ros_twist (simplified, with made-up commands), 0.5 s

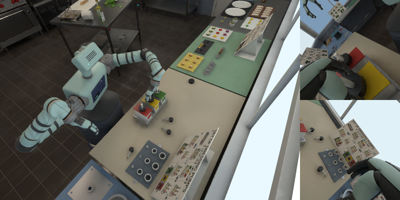R 337 -376 301, 0 0 -100, 100 -1 0, 57, tips 12 5 104, 20 74 105, 5 74 105. L 513 27 139, 0 1 -100, 25 97 0, 48, tips 12 -8 105, 20 -69 105, 5 -69 106. Base. Camera 797 -658 1019, -25 59 -77, 95 31 -7

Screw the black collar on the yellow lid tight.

right_twist: {linear: {x: 0.000, y: 0.001, z: 0.000}, angular: {x: 0.00, y: 0.00, z: 0.00}}
right_gripper: {position: 0.057}
right_thumb: {thumb_x: 0.000, thumb_y: 0.000, thumb_z: 0.000}
right_index: {index_x: 0.000, index_y: 0.000, index_z: 0.000}
right_middle: {middle_x: 0.000, middle_y: 0.000, middle_z: 0.000}
left_twist: {linear: {x: -0.002, y: 0.002, z: -0.001}, angular: {x: 0.02, y: 0.01, z: 2.03}}
left_gripper: {position: 0.056}
left_thumb: {thumb_x: 0.002, thumb_y: 0.001, thumb_z: 0.000}
left_index: {index_x: 0.000, index_y: -0.005, index_z: 0.000}
left_middle: {middle_x: 0.000, middle_y: -0.005, middle_z: 0.000}
cmd_vel: {linear: {x: 0.000, y: 0.000}, angular: {z: 0.000}}
